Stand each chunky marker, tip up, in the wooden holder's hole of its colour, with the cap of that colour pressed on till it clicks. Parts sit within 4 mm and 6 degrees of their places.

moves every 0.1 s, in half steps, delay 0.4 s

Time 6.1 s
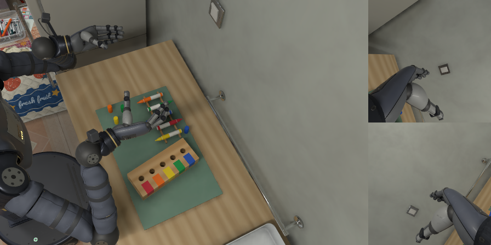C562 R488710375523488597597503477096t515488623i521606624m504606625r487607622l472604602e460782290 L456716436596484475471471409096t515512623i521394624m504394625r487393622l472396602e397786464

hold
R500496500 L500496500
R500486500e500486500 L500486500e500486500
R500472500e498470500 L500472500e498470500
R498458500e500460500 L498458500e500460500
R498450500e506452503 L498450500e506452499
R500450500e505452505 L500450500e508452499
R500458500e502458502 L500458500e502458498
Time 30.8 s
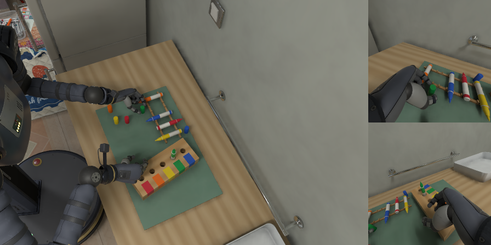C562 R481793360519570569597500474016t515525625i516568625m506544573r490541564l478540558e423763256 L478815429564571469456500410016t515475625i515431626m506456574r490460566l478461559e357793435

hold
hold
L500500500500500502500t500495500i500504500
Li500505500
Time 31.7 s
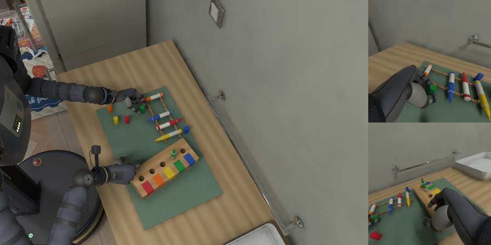C562 R474793359516571569598500478016t515525625i515569626m507544574r490540566l479540559e421762254 L478816429563571469456500410013t515473625i515433626m506457574r490460566l478461559e357793435

Lt501489496i502510496m500500497r500500497l501500498
Lt501484495i502514495
L502494498m500500497r500500497l501500497
L508468489500504500500m500500497r500500497
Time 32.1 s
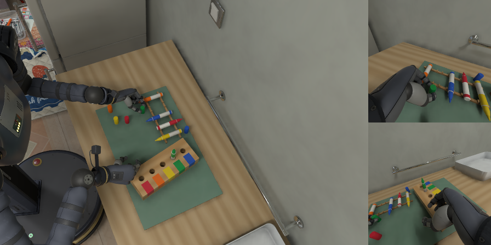C562 R474793359516571569598500478016t515525625i515569626m507544574r490540566l479540559e421762254 L478816429563571469456500410007t515469625i515438626m506457574r490460566l478461559e357793435

L518442473500508498500m500500497l500500498
L531434453500514498500t502486496m500500497r500500497l500500498
L542438433500520500500e569502514
L549444424500524500500m500500497r500499497l500499498e585496527
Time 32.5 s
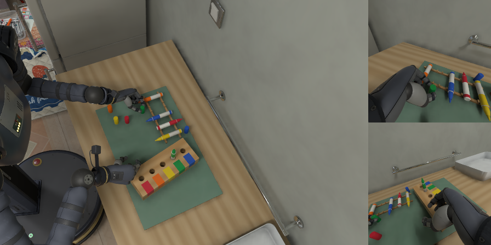C562 R474793359516571569598500478016t515525625i515569626m507544574r490540566l479540559e421762254 L478816429563571469456500410005t515468624i515439625m506456572r490460563l479461557e357793435

L552448421500524500500e587494515
L552448421498524500500m500500497r500499498l500499498e589492498
L550448419498524500500e594482508
L550448419500524500500m500500497r500499498l500499498e597476509
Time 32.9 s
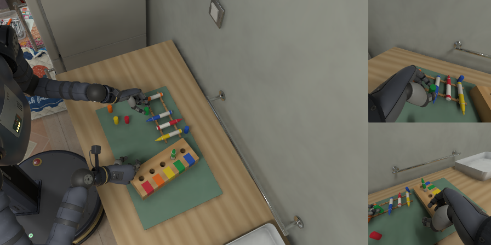C562 R474793359516571569598500478016t515525625i515569626m507544574r490540566l479540559e421762254 L484802418560571463447500415005t515468624i515439625m506456568r490460560l479460554e368794436

L552450421500524500500e599468511
L552450419500526500500e601458513
L551450423500524500500m500499499r499498499e597452509
L545458428500522500500e586448507
